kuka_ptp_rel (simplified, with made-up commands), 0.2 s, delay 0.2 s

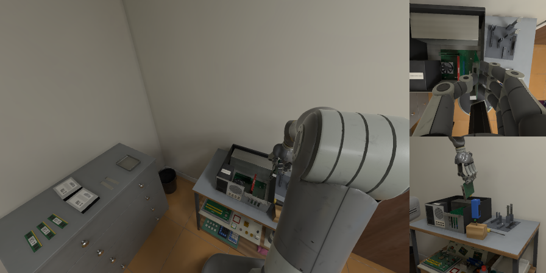R joints -7 13 -29 112 -6 48 74, 569 -181 1126, 24 -12 -96, -37 -93 2, 0, tips 0 -10 174, 30 8 177, 0 8 177, -30 8 178. Torso joints 818. Base. Camera 26 166 1701, 79 9 -61, 11 -99 0

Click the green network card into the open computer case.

PTP_REL {A1 -0.21, A2 6.58, A3 1.09, A4 -3.18, A5 -1.60, A6 5.70, A7 -0.88}
